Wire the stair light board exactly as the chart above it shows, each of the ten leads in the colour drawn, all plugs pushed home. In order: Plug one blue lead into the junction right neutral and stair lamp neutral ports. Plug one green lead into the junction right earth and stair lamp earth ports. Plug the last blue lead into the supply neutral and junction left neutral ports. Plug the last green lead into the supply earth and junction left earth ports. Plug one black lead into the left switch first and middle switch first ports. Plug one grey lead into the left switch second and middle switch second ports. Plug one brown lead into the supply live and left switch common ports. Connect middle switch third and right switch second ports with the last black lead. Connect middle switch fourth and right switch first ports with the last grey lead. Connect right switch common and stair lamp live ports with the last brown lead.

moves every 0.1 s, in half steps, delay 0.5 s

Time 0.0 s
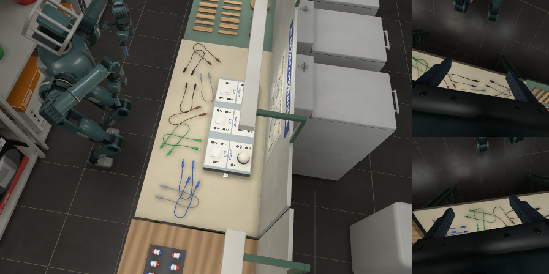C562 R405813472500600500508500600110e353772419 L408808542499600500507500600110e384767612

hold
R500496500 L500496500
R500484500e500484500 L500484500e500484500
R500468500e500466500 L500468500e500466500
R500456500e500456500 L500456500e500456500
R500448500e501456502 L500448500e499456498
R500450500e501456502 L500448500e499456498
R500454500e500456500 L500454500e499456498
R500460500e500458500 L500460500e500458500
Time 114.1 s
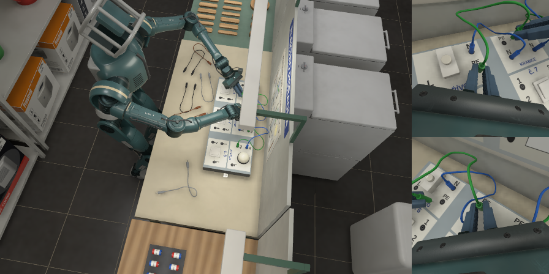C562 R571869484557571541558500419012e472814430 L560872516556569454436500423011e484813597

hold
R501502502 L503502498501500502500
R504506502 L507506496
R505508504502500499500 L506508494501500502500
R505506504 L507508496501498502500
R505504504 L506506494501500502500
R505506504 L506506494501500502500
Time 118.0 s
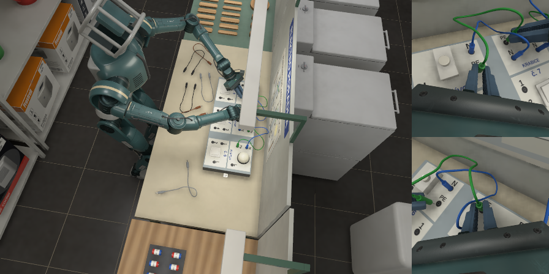C562 R572873485557571542558501419012e473817435 L561875514554571455437500423011e485814594

R500508500 L500510500
R500508500 L500510500
R500508500 L500508500
L500508500
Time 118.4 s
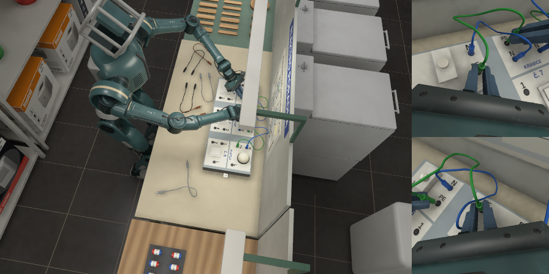C562 R572874485557571542558501419012e473817436 L562876514555571456437501423011e485815593

hold
hold
R500518500 L500518500
R497528499 L498526501502500503500
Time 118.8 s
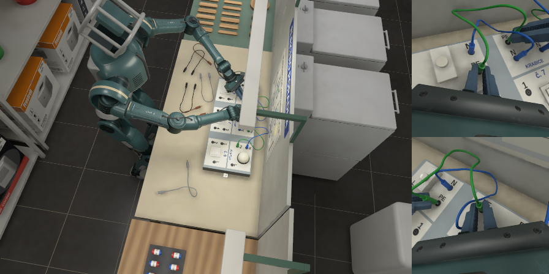C562 R572874485557571542558501419012e473818436 L562877514555571456437501423011e485816593

R497530499499500503500 L498528501
R497530499 L497530502503500505500
R497534499497500507500 L498534504504500507500
R497538499495500508500 L496540505
R496540498 L496542505505500509500
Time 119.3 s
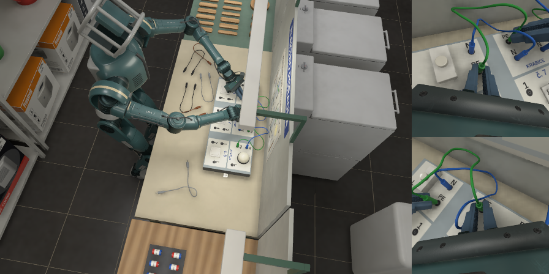C562 R572875485557570542558501419012e472819437 L562878514555571456437501423011e485817592

R496538498 L496538505
hold
hold
R497520499498500504500 L498522504503500505500
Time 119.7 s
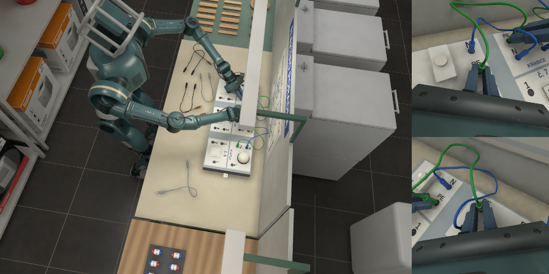C562 R572876485557571542558501419012e472819438 L562880514555570455437501423011e485817592

R500508500499500503511 L501508502502500503512
R500504500 L503504501
R504496502500500500500
L500494500500500500500
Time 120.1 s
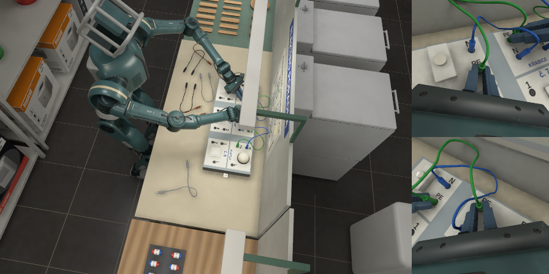C562 R572876485557570542558501419012e472820439 L562880514555570455437501423011e485818592

L498498501
R495498496 L496498505
R491490494 L491490508
R483480487 L484480512
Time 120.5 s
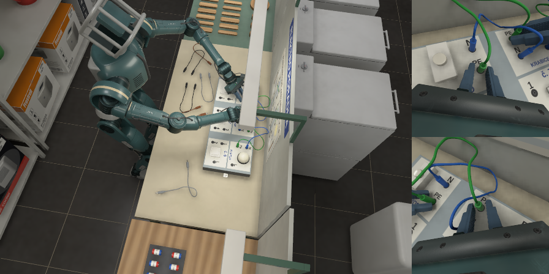C562 R572877485557571542558501419023e473819438 L562880514555571456437500423023e485818592

R475472482 L477470516e489480532
R465458474 L467458527e483474545
R453446470 L455446534e475470555
R445436463499498503500 L450436540501500502500e469462561
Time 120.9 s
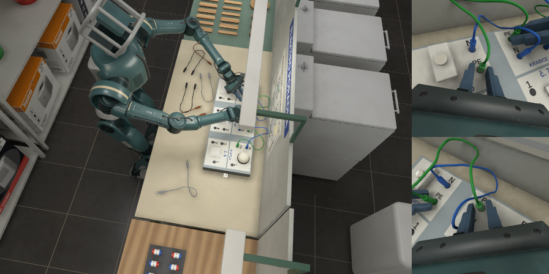C562 R571875484557571541558501419023e472819435 L561879515555571456437500423023e485817593

R443428460497498507500 L447428544505500504500
R444424459493500511500 L446424542509500511500
R448420461491500515500 L450422540511500514500
R457428468489500516500 L457430533512502516500
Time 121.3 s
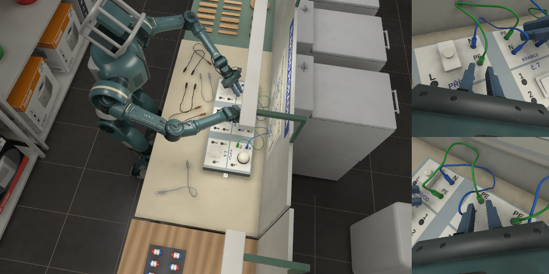C562 R565867479557571541558501418023e470812419 L554870520555571456437500422023e481812603

R467440476489500516500 L465442526512502516500
R476458484491498515500 L475460517510500513500
R485474488495498510500 L486474511508500509500
R494488494 L493486507
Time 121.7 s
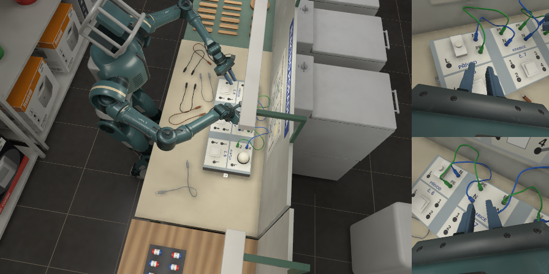C562 R553851471552576538558501419023e464800405 L543854530550577460437501422023e474802613

R499496498498500501500
hold
hold
hold
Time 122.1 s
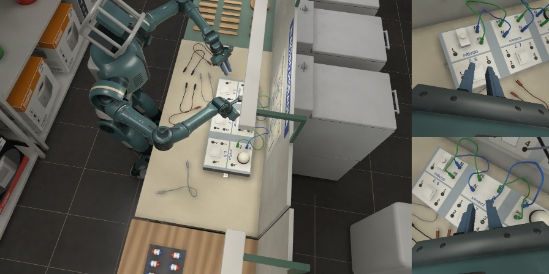C562 R547841467544583533558501419023e462793403 L537844534543584466437501423023e473797616

hold
B497502500
B487508500
B474517500
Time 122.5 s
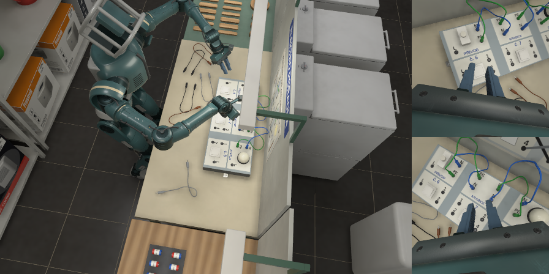C562 R547840466544584532558501419023e463793403 L537844534542584466437501423023e473796616

R496496505500500500500 B463524500
B456528500
L500500500 B454529500
R499500498 B458527500
B467522500
B479514500
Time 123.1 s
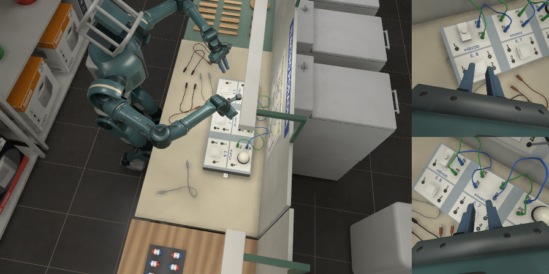C562 R538840474543584533558501419023e454793411 L529844542542584466437501423023e464796623

hold
hold
hold
hold
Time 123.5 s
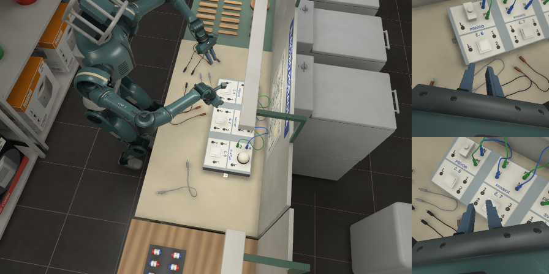C562 R522840489544584532558501419023e438793425 L512843556543584466437501423023e448797637

hold
hold
hold
R494502506502500499537 L495504503502492503500
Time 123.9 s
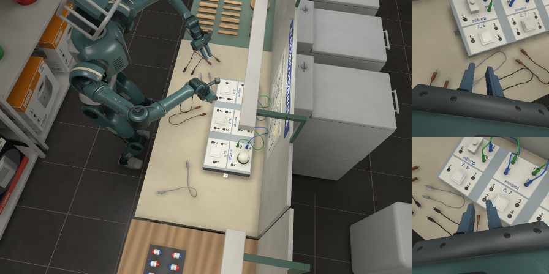C562 R520840490544584532558501419023e436793426 L511844557542584466437501423023e447797639

R486502516 L489510505503482505500
R476506526502498496500 L481518507506470510500
R467508539505498492500 L473526514508460516500
R458512547506498491500 L466526516509448523500
